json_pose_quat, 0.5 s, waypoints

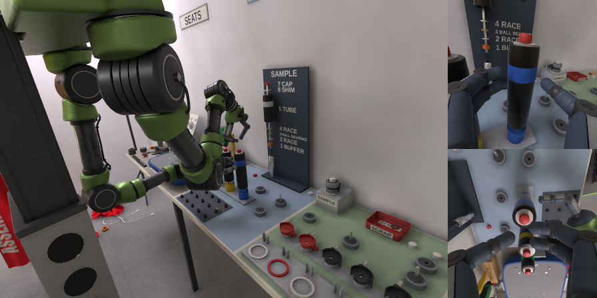R 571 42 293, 3 -1 -100, -99 12 -3, 17, tips 0 -18 129, 12 17 131, -12 16 131. L 536 60 190, 87 -50 0, -50 -87 0, 53, tips 0 35 145, 12 -36 146, -12 -36 146. Base. Camera -128 -654 624, 62 71 -34, 72 -69 -12
{"right": {"position": [0.571, 0.042, 0.293], "rotation": [0.011, -0.662, 0.750, -0.013], "gripper": 0.017, "thumb": [0.000, -0.018, 0.129], "index": [0.012, 0.017, 0.131], "middle": [-0.012, 0.016, 0.131]}, "left": {"position": [0.536, 0.060, 0.190], "rotation": [0.181, 0.683, -0.182, 0.683], "gripper": 0.053, "thumb": [0.000, 0.035, 0.145], "index": [0.012, -0.036, 0.146], "middle": [-0.012, -0.036, 0.146]}, "base": [0.000, 0.000, 0.000]}

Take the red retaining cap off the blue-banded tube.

{"right": {"position": [0.571, 0.042, 0.289], "gripper": 0.018, "thumb": [0.000, -0.018, 0.130], "middle": [-0.012, 0.017, 0.131]}, "left": {"position": [0.565, 0.043, 0.190], "rotation": [0.181, 0.684, -0.182, 0.683], "gripper": 0.059, "thumb": [0.000, 0.039, 0.145], "index": [0.012, -0.038, 0.146], "middle": [-0.012, -0.038, 0.146]}}
